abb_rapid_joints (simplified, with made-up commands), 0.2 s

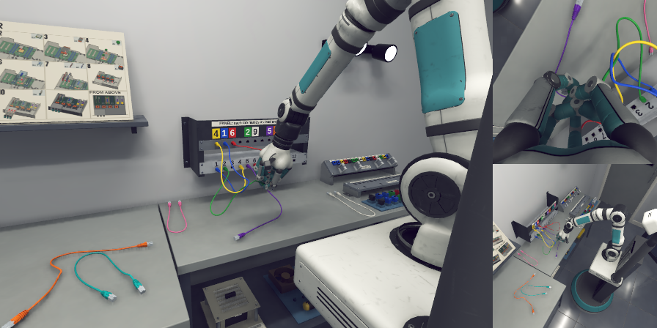R joints -4 9 126 17 28 0, 537 65 1013, 28 16 -95, 95 -20 25, 10, tips 0 -3 139, -14 4 115, 6 15 140, -11 17 142, 21 7 90. Torso joints 703. Base. Camera -144 447 1308, 87 -40 -27, -41 -91 2
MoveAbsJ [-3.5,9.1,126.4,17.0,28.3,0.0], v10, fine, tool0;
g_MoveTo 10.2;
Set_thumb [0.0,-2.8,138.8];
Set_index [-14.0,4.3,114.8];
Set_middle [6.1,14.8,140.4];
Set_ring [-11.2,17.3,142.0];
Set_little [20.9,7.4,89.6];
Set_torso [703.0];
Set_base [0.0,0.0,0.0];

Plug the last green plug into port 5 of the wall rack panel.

MoveAbsJ [-5.9,7.1,123.5,4.6,36.0,-1.7], v300, fine, tool0;
g_MoveTo 0.0;
Set_thumb [0.0,12.6,124.4];
Set_index [-18.7,6.5,107.2];
Set_middle [5.2,3.7,134.9];
Set_ring [-8.9,4.3,135.7];
Set_little [20.4,6.1,93.5];
